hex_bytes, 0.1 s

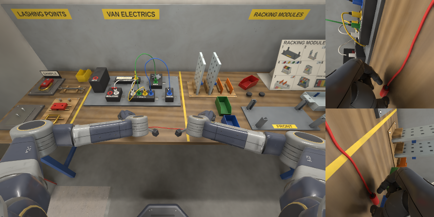R 240 590 396, 63 77 0, 0 0 100, 15, tips 15 25 124, 15 68 126, 6 44 74, -10 40 66, -21 39 59. L -203 592 399, -63 78 0, -1 0 -100, 15, tips 15 -25 124, 16 -68 125, 6 -43 74, -10 -40 66, -22 -39 59. Base. Head 0 49. Camera 611, 0 75 66, 100 0 0

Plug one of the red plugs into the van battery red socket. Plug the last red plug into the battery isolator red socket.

81980081F800800800D5C80080080080080080080080080080080080080080080081880381E800800800D81800800800800800800800800800800800800800800800800800800800800
